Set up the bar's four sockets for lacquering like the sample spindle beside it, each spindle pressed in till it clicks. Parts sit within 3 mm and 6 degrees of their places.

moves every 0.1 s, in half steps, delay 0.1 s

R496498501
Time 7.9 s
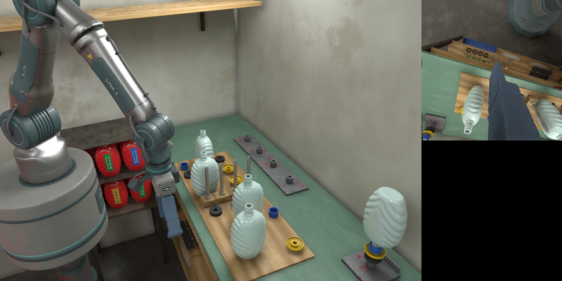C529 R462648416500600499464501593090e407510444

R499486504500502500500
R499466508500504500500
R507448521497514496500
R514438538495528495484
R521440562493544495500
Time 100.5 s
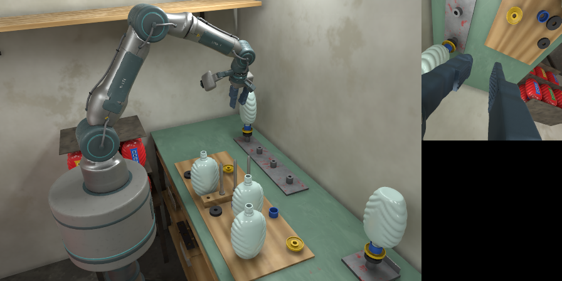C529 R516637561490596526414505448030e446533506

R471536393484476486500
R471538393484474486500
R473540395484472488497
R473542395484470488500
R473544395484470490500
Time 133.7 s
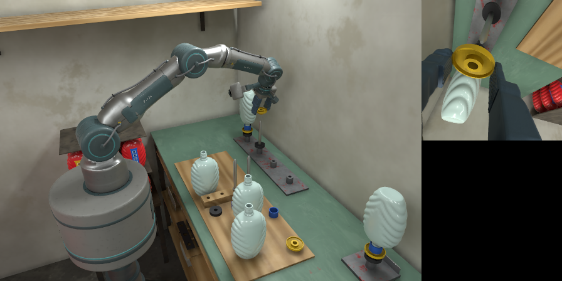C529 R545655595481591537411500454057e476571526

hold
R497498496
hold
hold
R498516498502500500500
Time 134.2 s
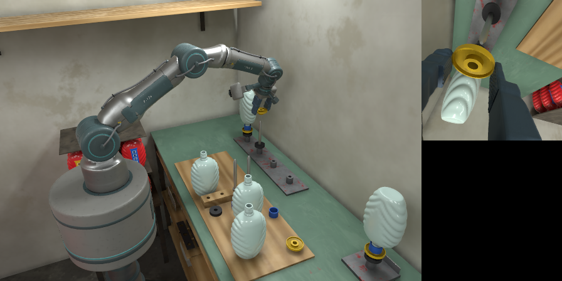C529 R545656595481591537411500454057e476571526

R496534499504500499500
R497546496
R498544498502502498500
R498546498
R498548498
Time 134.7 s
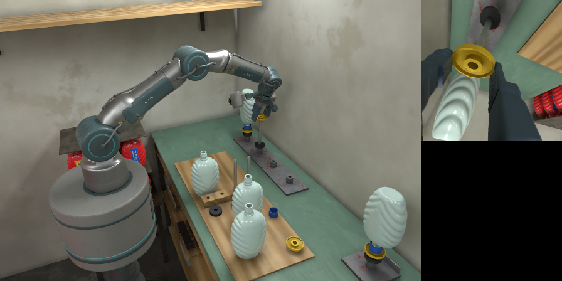C529 R545667595482590539411502455057e478573526

R498558498
R499572496
R499584496
R499584496
R499572496
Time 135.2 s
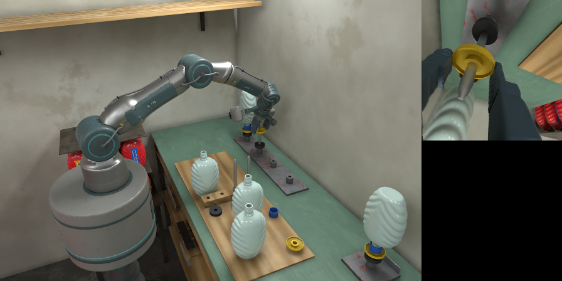C529 R544686595481590539411501454057e482583529

R499556496
R499540496
R499528496
R499514496
hold
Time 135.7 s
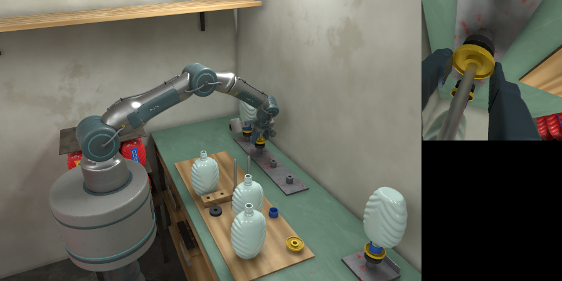C529 R544697595481590539411502454057e484590530

hold
hold
R499494496500500500513
hold
hold
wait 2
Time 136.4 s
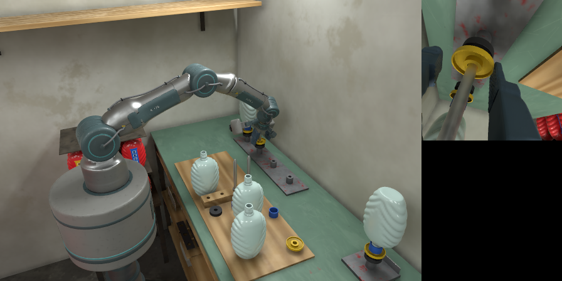C529 R545697595481590539411501454070e484590530

hold
R496496499
R495494495
R496484488
R504474483
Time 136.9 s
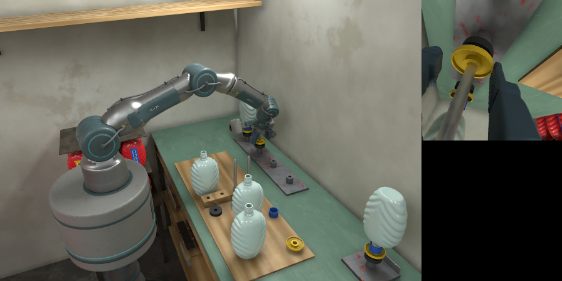C529 R544696595481590539411501454070e483588529

R507458475498502500500
R509446464498506502500
R505432449493518505500
R494428432485536510500
R483428426482550513500
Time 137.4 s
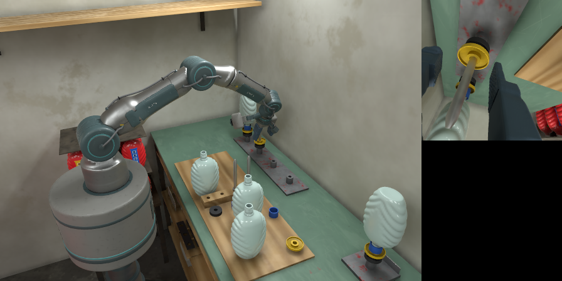C529 R546682584483591537406496467070e481575523

R479434422480560513500
R481442424479564511500
R481448426479566511500
R482452430483566508496
R484456430485566506500
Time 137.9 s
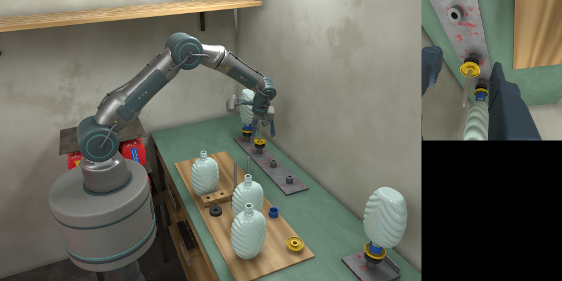C529 R541667565494596528404486525070e470555514

R484460432487566506492
R484464434489568506500
R484466434490568503496
R484468434492568501500
R485472436494568501496
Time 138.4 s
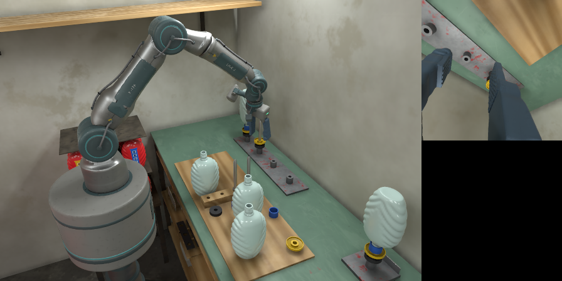C529 R537658548506598520437488576058e459542506

R485478436496570501500
R485482436498570500496
R485486436500568500500
R483492436502568500496
R483500434502570500500
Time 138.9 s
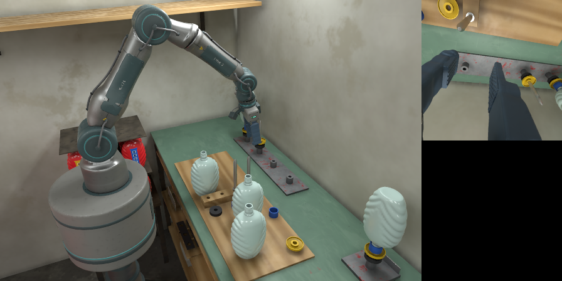C529 R534654533516598513487489598046e450534499

R481508434502570502500
R477518435502568502500
R474530433503568504500
R470546432503568506500
R468562434501566510500
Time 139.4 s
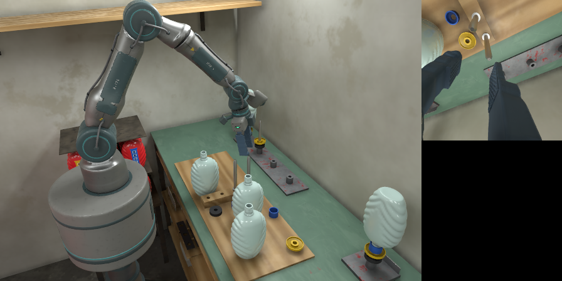C529 R528661514519598505552486584046e447532495

R465580438500560512500
R468590446496550515500
R471598456496538515500
R479600467496528515500
R484598476496520513500
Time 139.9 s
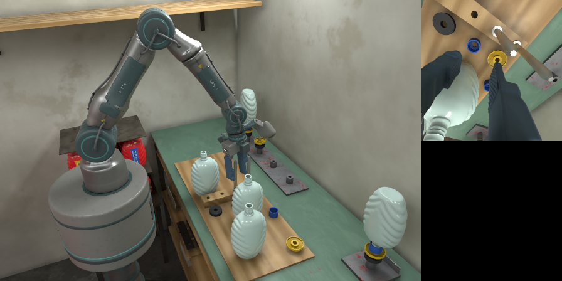C529 R521682502509600498582494557046e462542494

R492584485497512508500
R495562491499504504500
R497536496
hold
R498500500
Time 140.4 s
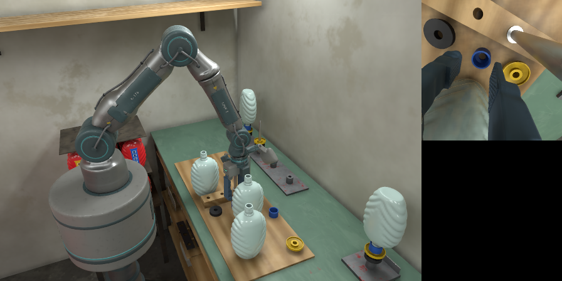C529 R520700499503600496586500551046e472551494

hold
hold
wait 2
R499496504
hold
hold
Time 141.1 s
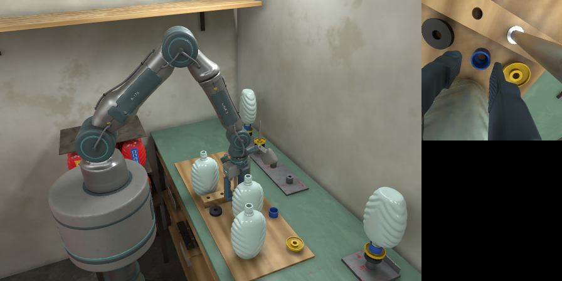C529 R520700499503600496586499551046e472551495

hold
R497514496498500500500
R499532494
R499546494
R499546496
R498538498
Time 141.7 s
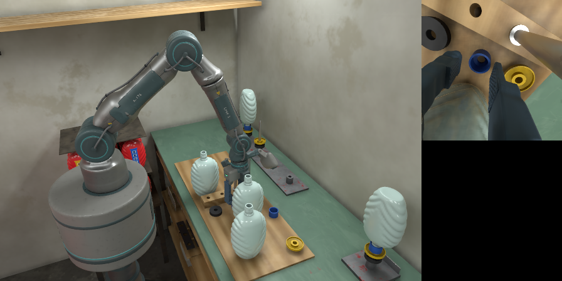C529 R520708498502600495586500551046e477557495

R500526498500500500460
R498512498500500500460
R494502499500500500460
R494498499500500500490
R496498499500500500490
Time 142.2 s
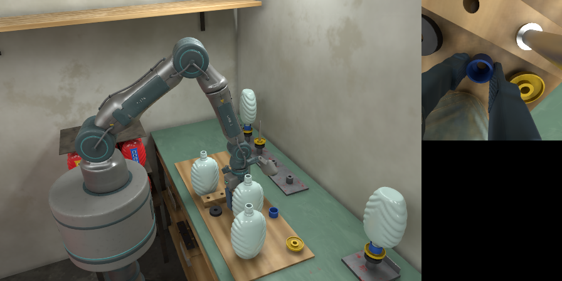C529 R520712498502600496586501551034e479560495

R498498500500500498490
hold
hold
hold
hold
R498480500
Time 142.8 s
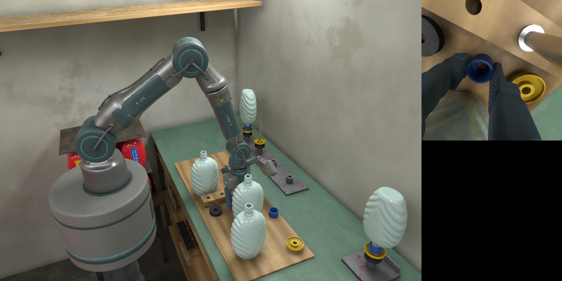C529 R520712498503600495586500551034e479560495

R500456502
R511430505501500496500
R521412507501496492500
R532400512502492486500
R535394519502488486500
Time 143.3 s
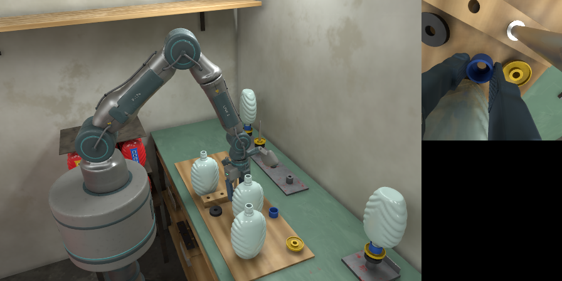C529 R523697499507600496585496553034e469548494

R538394525500484486500
R541394531500478486500
R540398537500472486500
R539400545498466486500
R536406555494458489500
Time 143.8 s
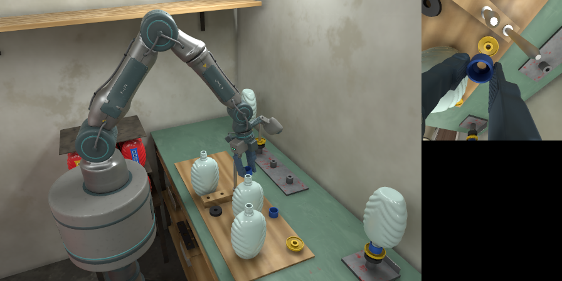C529 R535668507522598499569485571034e455536495

R533412564493450491500
R527422573491442495500
R521432580490436497500
R514448581488432502500
R508464582488432504500
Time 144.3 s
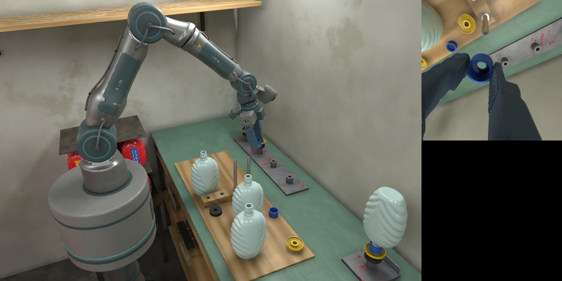C529 R542650524525597502530491595034e449534500

R503476580489432506500
R499484579489432506500
R497492577489432508500
R497498575489432510500
R495502577491430509500
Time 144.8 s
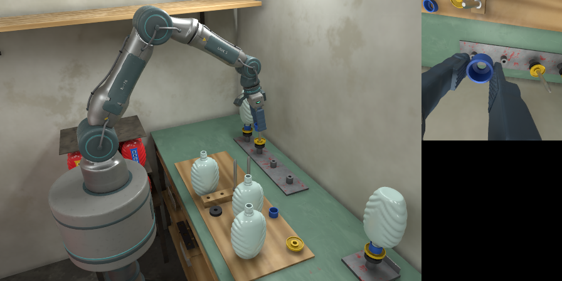C529 R543646545517598503469502595034e454539509

R495506577493430509500
R495508577493432509500
R497512579493432509500
R500514583495432509500
R502516587499430508500
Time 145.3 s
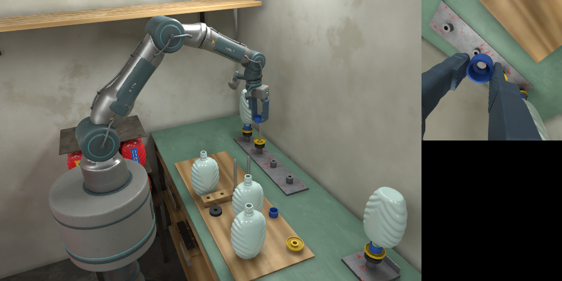C529 R542649568505600502416503554034e462550520

R505516592501430506500
R510518598503432504500
R516522601502442502500
R519524594504454499500
R518520570504470497500
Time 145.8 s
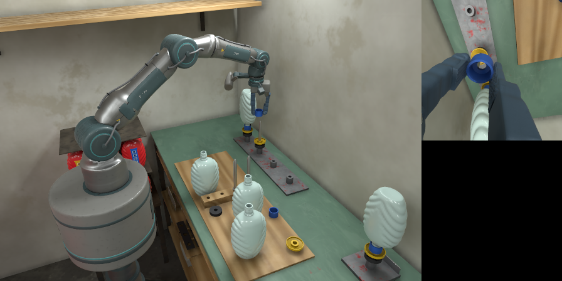C529 R546654591499600503400499506034e471571535

R511514547504484497500
R505506520
hold
hold
hold
